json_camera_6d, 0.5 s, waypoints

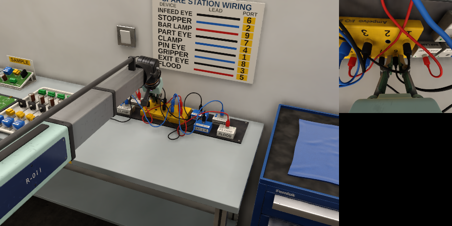R -55 -59 1438, 11 49 87, -96 -18 22, 13. Base. Camera 753, 1 -86 -52
{"arm": {"position": [-0.055, -0.059, 1.438], "rotation": [-0.259, 0.855, -0.449, -0.960, -0.177, 0.217], "gripper": 0.013}, "base": [0.000, 0.000, 0.000]}

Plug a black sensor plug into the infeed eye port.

{"arm": {"position": [-0.056, -0.055, 1.440], "rotation": [-0.257, 0.853, -0.454, -0.961, -0.173, 0.218], "gripper": 0.028}, "base": [0.000, 0.000, 0.000]}
